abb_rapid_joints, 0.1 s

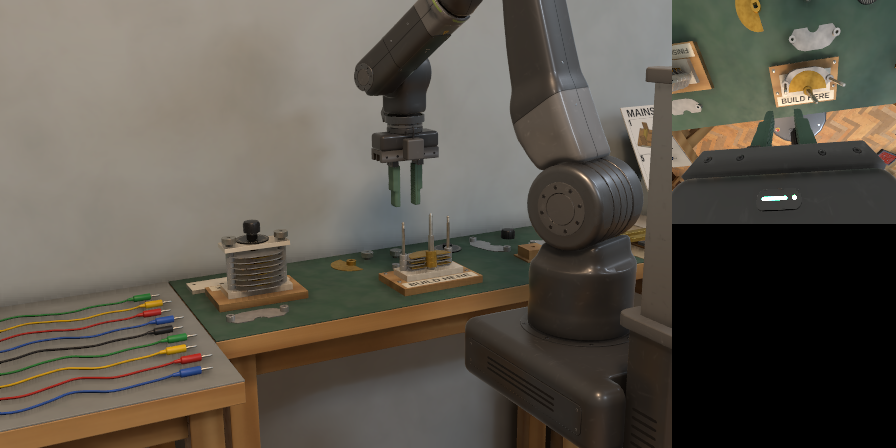R joints -19 25 100 0 54 21, 463 65 168, 0 0 -100, -5 -100 0, 28. Torso joints 513. Base. Camera -826 749 494, 89 -38 -25, -40 -92 -3
MoveAbsJ [-18.5,25.4,100.5,-0.3,54.1,21.4], vmax, fine, tool0;
g_MoveTo 28.2;
Set_torso [512.7];
Set_base [0.0,0.0,0.0];

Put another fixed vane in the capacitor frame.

MoveAbsJ [-25.7,26.6,98.8,-0.3,54.7,31.6], vmax, fine, tool0;
